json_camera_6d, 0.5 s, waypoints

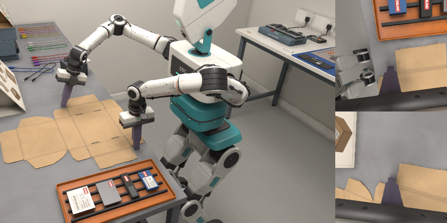R -495 -37 1497, -37 86 35, 80 10 60, 0. L -127 141 1279, -7 84 54, -87 21 -44, 0. Base. Camera 1708, 8 -84 -54
{"right": {"position": [-0.495, -0.037, 1.497], "rotation": [-0.478, -0.503, 0.720, 0.796, 0.098, 0.597], "gripper": 0.000}, "left": {"position": [-0.127, 0.141, 1.279], "rotation": [0.480, 0.503, -0.718, -0.874, 0.207, -0.439], "gripper": 0.000}, "base": [0.000, 0.000, 0.000]}

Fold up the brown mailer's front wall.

{"right": {"position": [-0.470, -0.035, 1.501], "rotation": [-0.493, -0.502, 0.711, 0.786, 0.092, 0.611], "gripper": 0.000}, "left": {"position": [-0.120, 0.135, 1.292], "rotation": [0.497, 0.496, -0.712, -0.865, 0.216, -0.453], "gripper": 0.000}, "base": [0.000, 0.000, 0.000]}
